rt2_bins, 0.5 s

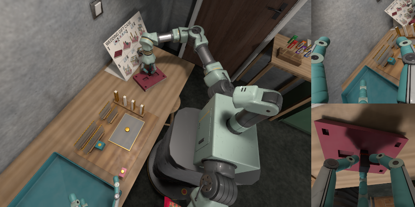R 448 -444 72, -18 7 -98, -81 -57 11, 26, tips 0 -18 146, 20 12 146, -19 11 146. L 458 337 322, 68 -73 -7, -73 -68 -10, 142, tips 0 82 147, 71 -41 147, -71 -41 147. Camera 332 302 928, 1 -50 -86, -96 -24 13

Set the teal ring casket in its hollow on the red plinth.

0 128 128 132 128 128 128 192 128 125 129 128 128 128 127 128 129 128 128 128 128 128 128 0 128 128 128 128 128 128 128 128 128
